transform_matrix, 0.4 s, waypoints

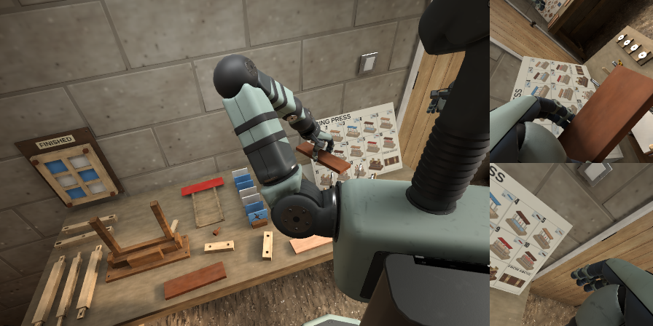R 578 -207 327, 1 0 -100, 100 0 1, 81, tips 13 -10 103, 18 89 104, 3 90 105, -11 90 102. L 446 154 246, 0 0 -100, -74 67 0, 50, tips 13 -8 105, 20 -71 105, 5 -71 105, -8 -36 47. Base. Camera -283 197 779, 75 25 -61, 23 -97 -12
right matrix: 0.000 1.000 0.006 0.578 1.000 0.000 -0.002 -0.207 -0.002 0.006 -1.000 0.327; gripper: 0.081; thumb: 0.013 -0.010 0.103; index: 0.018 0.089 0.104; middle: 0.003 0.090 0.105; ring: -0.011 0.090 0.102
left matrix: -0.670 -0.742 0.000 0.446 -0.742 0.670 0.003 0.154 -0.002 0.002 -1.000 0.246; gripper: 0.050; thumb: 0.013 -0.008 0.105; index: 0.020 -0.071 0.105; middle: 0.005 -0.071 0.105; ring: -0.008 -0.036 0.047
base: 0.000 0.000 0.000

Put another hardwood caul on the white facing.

right matrix: 0.000 1.000 0.006 0.578 1.000 0.000 -0.003 -0.208 -0.003 0.006 -1.000 0.326
left matrix: -0.999 -0.035 0.005 0.460 -0.035 0.999 0.005 0.114 -0.005 0.005 -1.000 0.261; gripper: 0.035; thumb: 0.014 -0.029 0.102; index: 0.019 -0.060 0.104; middle: 0.005 -0.061 0.103
